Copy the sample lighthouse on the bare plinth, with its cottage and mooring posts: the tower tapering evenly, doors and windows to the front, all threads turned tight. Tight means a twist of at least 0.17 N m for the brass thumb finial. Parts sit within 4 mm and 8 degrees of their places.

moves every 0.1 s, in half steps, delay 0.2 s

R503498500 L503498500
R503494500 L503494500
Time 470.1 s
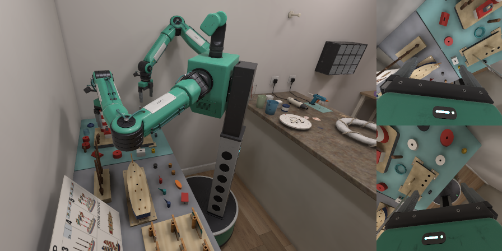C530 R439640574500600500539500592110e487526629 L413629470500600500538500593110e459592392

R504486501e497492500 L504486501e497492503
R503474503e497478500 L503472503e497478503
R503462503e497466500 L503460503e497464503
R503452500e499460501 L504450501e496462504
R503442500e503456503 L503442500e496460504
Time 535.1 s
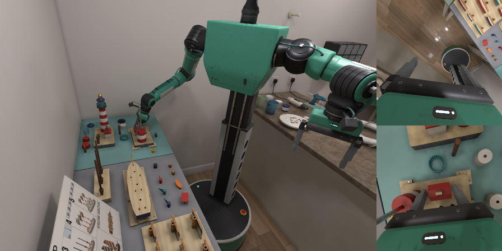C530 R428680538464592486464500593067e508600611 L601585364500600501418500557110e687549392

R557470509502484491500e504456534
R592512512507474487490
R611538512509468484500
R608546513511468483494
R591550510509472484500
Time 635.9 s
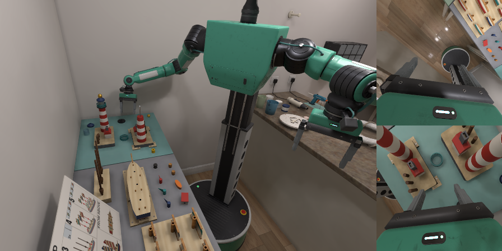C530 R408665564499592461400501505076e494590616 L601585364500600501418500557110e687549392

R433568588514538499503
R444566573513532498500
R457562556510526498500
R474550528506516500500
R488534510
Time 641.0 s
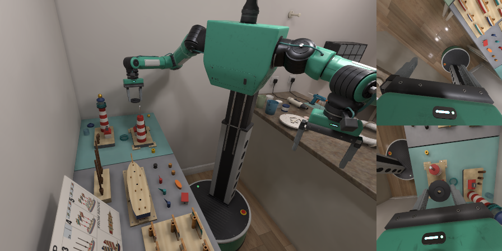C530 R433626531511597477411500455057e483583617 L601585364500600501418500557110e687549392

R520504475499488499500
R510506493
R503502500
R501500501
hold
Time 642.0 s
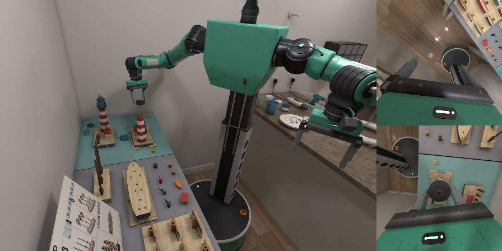C530 R441624520516597479419500441057e475581614 L601585364500600501418500557110e687549392

R499514501
R500514503
R501522501
R501532501
R501548501
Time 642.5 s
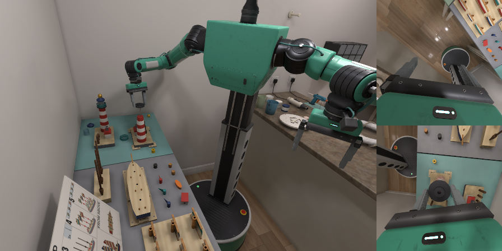C530 R440628520516597479419500441057e475582614 L601585364500600501418500557110e687549392

R501558501
R501556501
R501544501
R501530501
R501518501
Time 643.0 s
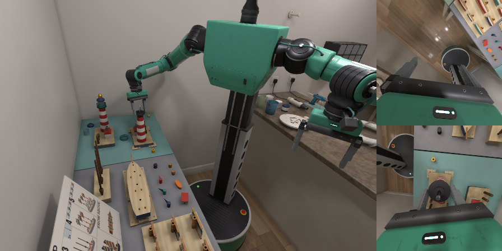C530 R440642520516597479419500441057e477585613 L601585364500600501418500557110e687549392

R501508501
hold
hold
R499500501500500500512
hold
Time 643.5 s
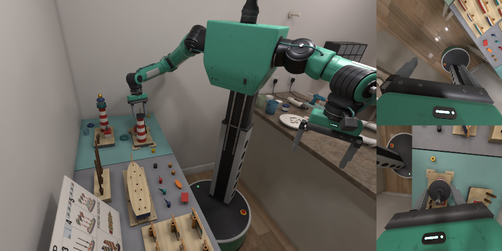C530 R441645520515597479419500441057e478586612 L601585364500600501418500557110e687549392

hold
hold
R503498503
hold
hold
hold
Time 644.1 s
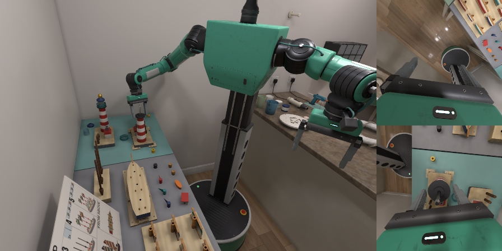C530 R440646520516597479419500441069e478586612 L601585364500600501418500557110e687549392

R501486501
R500470503
R499446504
R502428504
R507424498501502501500
R515444489501506501500
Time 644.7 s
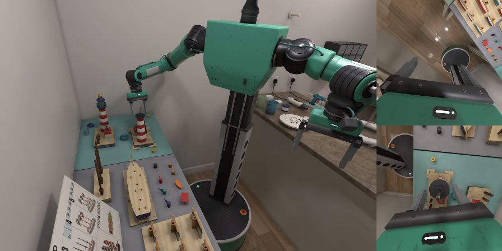C530 R440642520515597479419500441069e477584613 L601585364500600501418500557110e687549392

R529506472501514501500
R542570457504520501500e502536477
R549604450504522501500e510554468
R549610450504524504495e520566461
R549612453504522504500e531572458
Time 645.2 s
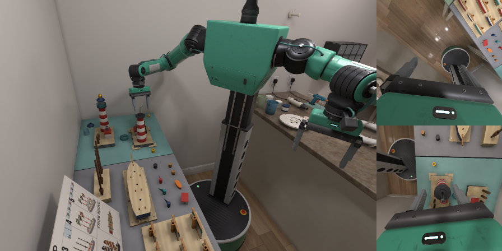C530 R446636515512597480414500448069e475585612 L601585364500600501418500557110e687549392

R548612457503520503489e539574455
R541618462503518500500e546572453
R535618467503516500494e549568453
R526606475501512501500
R520592481501508501500
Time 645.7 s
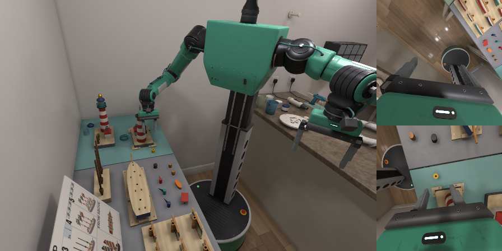C530 R458666503507598482406500465054e484603600 L601585364500600501418500557110e687549392

R511564488
R504538496500502500500
R500516500
R501506501
hold
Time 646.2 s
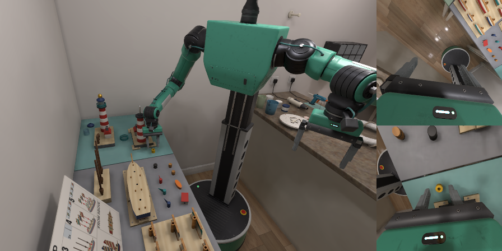C530 R462687498505599484404500471048e491613592 L601585364500600501418500557110e687549392

hold
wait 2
R500498503
R499498504
hold
hold
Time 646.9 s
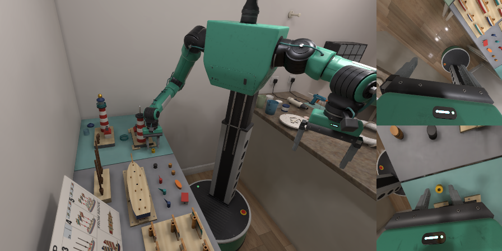C530 R462687498505598483404500472048e491613592 L601585364500600501418500557110e687549392

hold
R501506501499500501494
R501516501499502501487
R503526503
R501530501
R501526501
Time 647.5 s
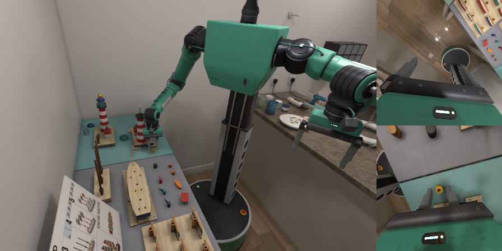C530 R462690498505598483404500472035e492613592 L601585364500600501418500557110e687549392

R500520503
R500510503
R500502503501500501497
hold
R501498501500500500482
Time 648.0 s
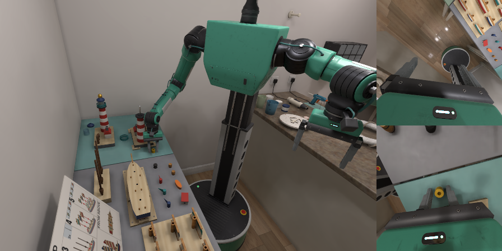C530 R463695498504598483404500472035e493615591 L601585364500600501418500557110e687549392

hold
hold
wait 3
R500486503
R499470504e499494507
R495442506500496500500e491486516
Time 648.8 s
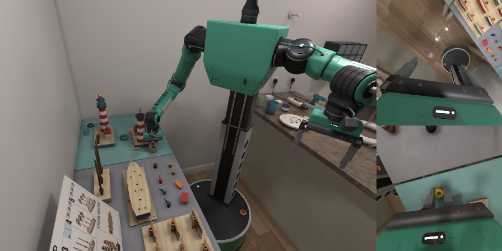C530 R463695498504599483404499472021e493615591 L601585364500600501418500557110e687549392

R492416509500494500500
R487390518500490500500
R480378525500486500500
R477372528501482499500e444442538
R474370531501480499500e443438535
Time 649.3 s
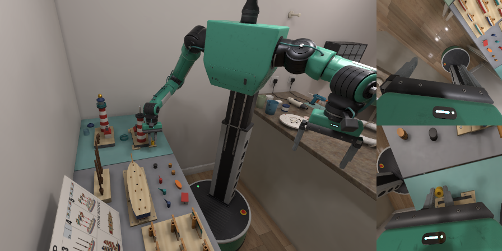C530 R462681499504599483405499470021e488609596 L601585364500600501418500557110e687549392

R473368532499480499500e445432533
R470370535499478499500e448428533
R464376543501472499500e453428530
R457384550501468499500e463432528
R453404554500466500500
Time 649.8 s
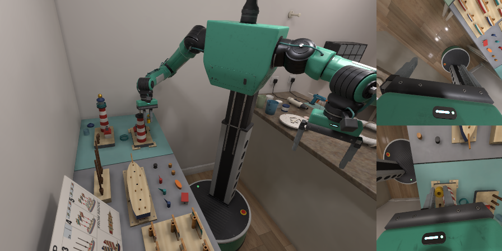C530 R454644507508598484412499453021e474592606 L601585364500600501418500557110e687549392

R453430554500466500500
R462466544501474501500
R476492526501484501500
R488502513500492500500
hold
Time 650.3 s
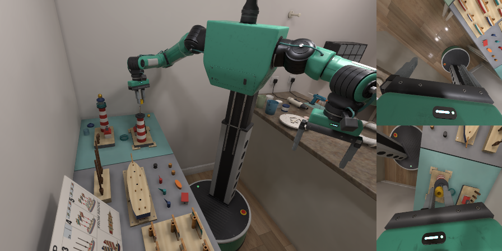C530 R442623519512598487428499430021e470579612 L601585364500600501418500557110e687549392

R500500503500500500500
R503500503
hold
R500506500
R497514500501500499500
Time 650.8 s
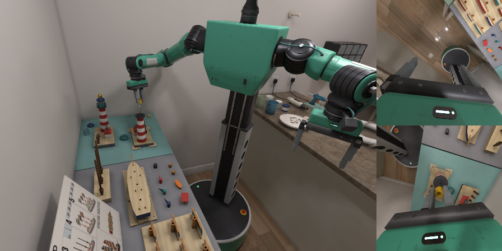C530 R441623521512598488431500428021e470578613 L601585364500600501418500557110e687549392

R497518500
R499516501
R501516501
R503518503
R503532503
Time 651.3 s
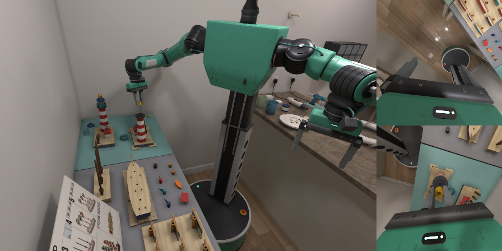C530 R440627520513598489431501428021e470579612 L601585364500600501418500557110e687549392

R501546501
R501552501
R501546501
R500534503
R500520503
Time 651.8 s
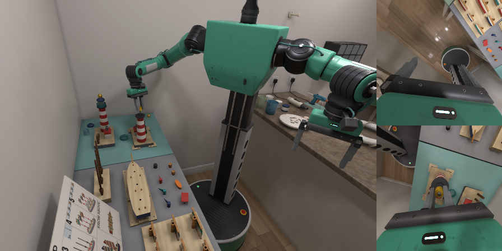C530 R441636520513598489431501428021e471580612 L601585364500600501418500557110e687549392

R501510501
hold
hold
hold
R501498501500500500512
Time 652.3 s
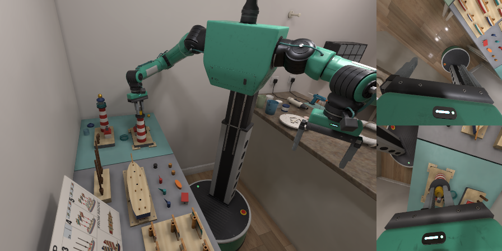C530 R441642521513598488431501428021e471581612 L601585364500600501418500557110e687549392

hold
hold
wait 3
R500486503
R500468503
R500444503
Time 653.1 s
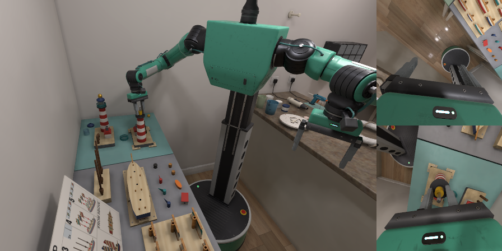C530 R441642520513598489431501428033e471581612 L601585364500600501418500557110e687549392

R495424506
R472418510499508499500
R444424514496520496500
R409442519493530493500
R382460525488538492500
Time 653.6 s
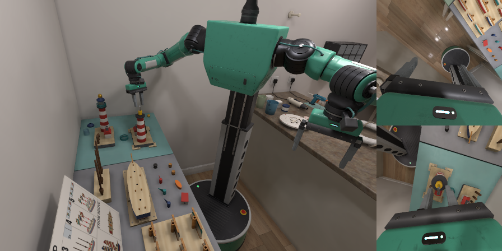C530 R438627521513598488429500429033e469578613 L601585364500600501418500557110e687549392

R369478527487542493500
R365488528487542493500
R364492527488542495500
R364496527487544496500
R365502525486544498500
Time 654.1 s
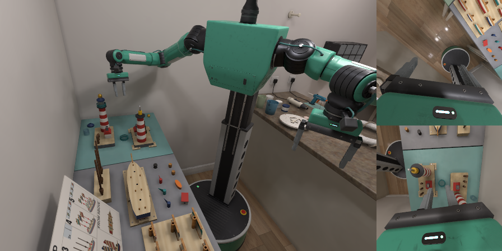C530 R408617526513596474410500456033e464579608 L601585364500600501418500557110e687549392

R365508525484544499507
R367524527486542501500
R371542525487542502518
R383564523490538502500
R396580521492534503509
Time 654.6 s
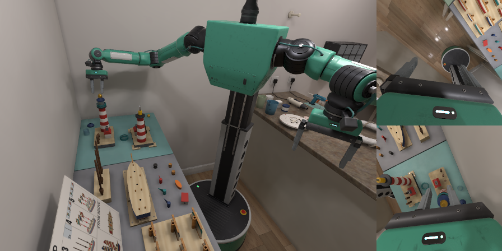C530 R373619532504591459400501493040e452578599 L601585364500600501418500557110e687549392

R414586519492528503500
R435580514493522505503
R458558510497514503500
R476536505500508503500
R489516503
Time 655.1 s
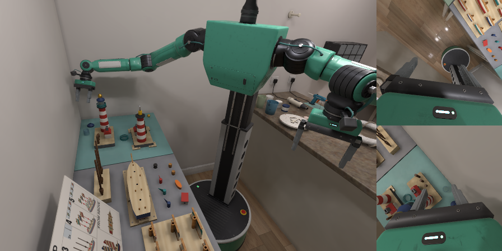C530 R348638537491587451402501520063e443582585 L600585364500600501418500557110e687549392

hold
hold
hold
hold
hold
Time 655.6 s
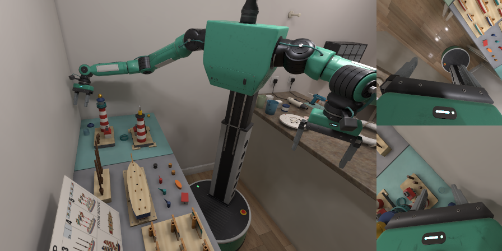C530 R344643538489587451403500523063e441583580 L601585364500600501418500557110e687549392

R506498500
hold
hold
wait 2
R503504500 L503506500
R503514500e500516500 L503518500e497520497
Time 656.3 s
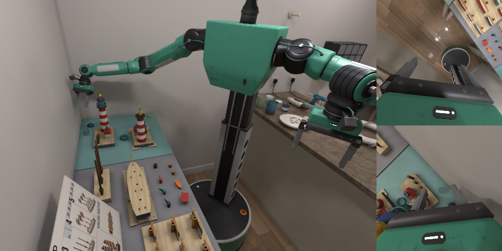C530 R344643538488587452403500523063e442583581 L601585364500600501418500557110e687549392

R503528500e499532501 L503530503e497536497
R501540501e499544501 L503542503e497548497
R501548501e498548496 L503550500e499550499
R501554501e500550494 L503558500e500552500
R503552500e500550494 L501554501e499550499
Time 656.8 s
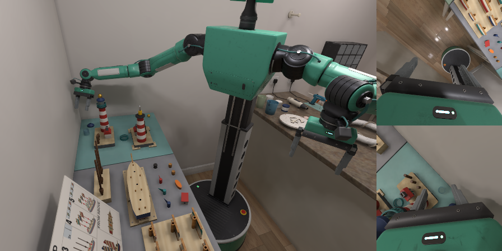C530 R344651537488587452403500523063e441589581 L601593364500600501418500557110e687555392

R504550501e501550496 L503550503e499550499
R503544503e500546497 L504544501e499548499
R503542503e499544499 L504544501e499548499
R501540501e499544499 L501542501e497548497
R503542500e500546497 L501544501e497548497
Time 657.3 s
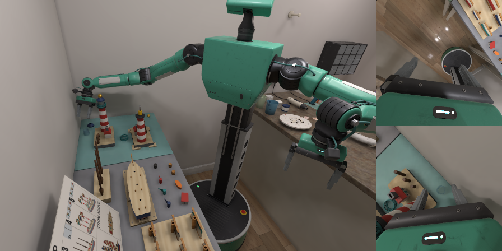C530 R344665538488587452403500523063e442602580 L601607364500600501418500557110e687567392

R503540500e500544500 L501542501e497548497
R503542500e500546500 L503544500e499548499
R501542501e499546499 L504544501e499548499
R501542501e500548497 L504544501e499550499
R501536501e500544503 L501536501e496550496
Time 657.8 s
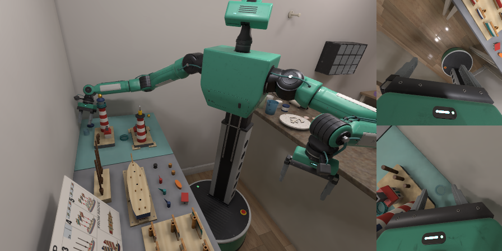C530 R344676537488587452403500523063e442614580 L601618364500600501418500557110e687579392

R503524500e500534503 L501524501e496540496
R501510501 L503512500
R501498501
hold
hold
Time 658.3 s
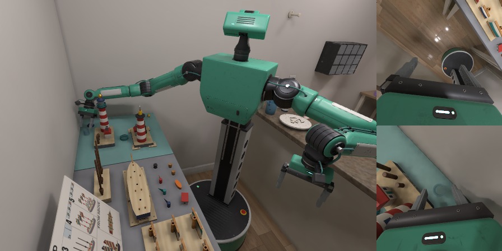C530 R344683538489587452403500523063e441623581 L601625364500600501418500557110e687589392

L501500501
R503500500499500501497
R503504497
R503512494500502500500
R501522493
R501532493500500500486
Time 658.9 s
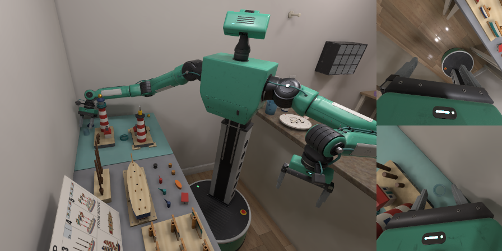C530 R344684537488586451403500523063e442623581 L601625364500600501418500557110e687589392

R501532496
R501524499
R503510500
R503502500
hold
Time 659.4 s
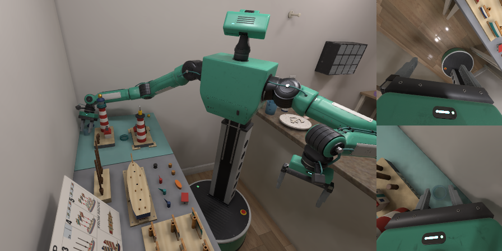C530 R344691536488587451403500524048e441626577 L600625364500600501418500557110e687589392

hold
R503498503500500500485
hold
hold
hold
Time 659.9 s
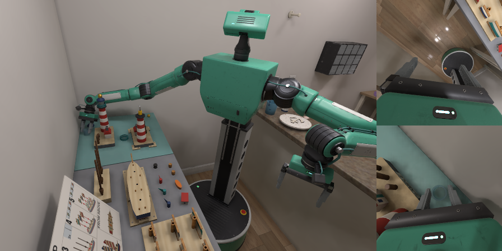C530 R344691536488587451403500524036e441626577 L601625364500600501418500557110e687589392

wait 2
R503486500
R504470504
R515452522
R532442545500496500500
R551456574499492501500
R569478596500490500500
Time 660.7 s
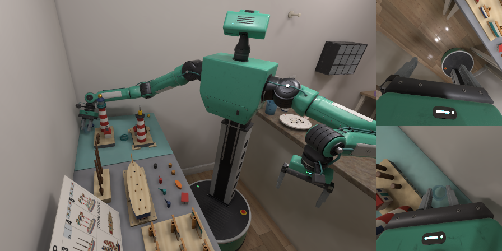C530 R345687537488587452403500524036e443625581 L600625364500600501418500557110e687589392

R583484601499488499500
R593472591499484499500
R602452567500482500500
R606434541500480500500
R608420515501478499500
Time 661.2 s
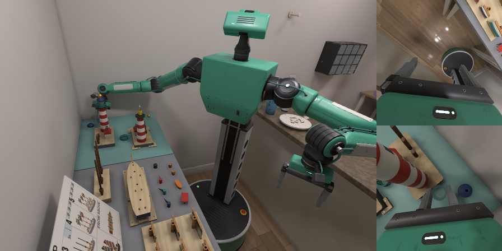C530 R363678560492586450401499515036e459622602 L601625364500600501418500557110e687589392

R606412497500478497500e564486545
R603408486499478499500e557484539
R603406483499478499500
R601406482499478499500
R601406482499478499500
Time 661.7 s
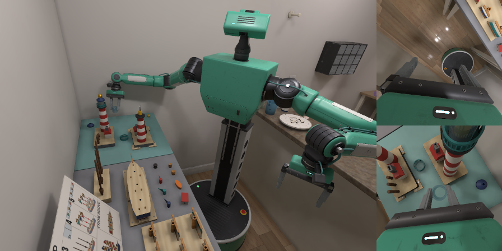C530 R386660564500587451400499499036e478620616 L601625364500600501418500557110e687589392

R601408485500478497500
R601410482500478497500
R601412473499478499500e525492512
R597416459497478497500e515490511
R589428435497480497500e492488503
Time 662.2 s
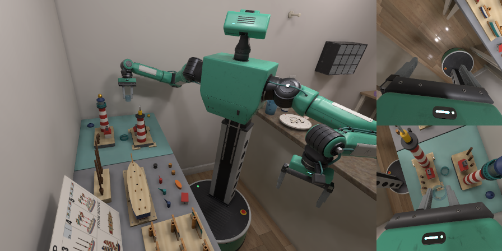C530 R415634559510587452402499478036e489618622 L601625364500600501418500557110e687589392

R577446413499480499500e469488496
R559468391499482499500e447486489 L501498501
R543484379499486499500e430482482
R531496387499490499500e428476480
R524502406499492499500
